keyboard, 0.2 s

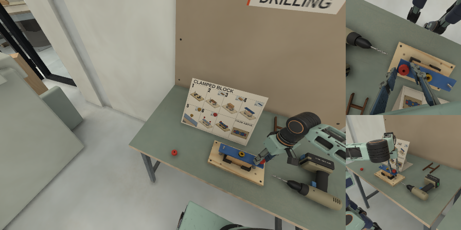R 427 655 294, 0 100 1, -98 0 -21, 46. Base. Head 26 49. Camera 770, 0 75 66, 100 0 0

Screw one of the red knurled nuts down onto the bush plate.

> q24
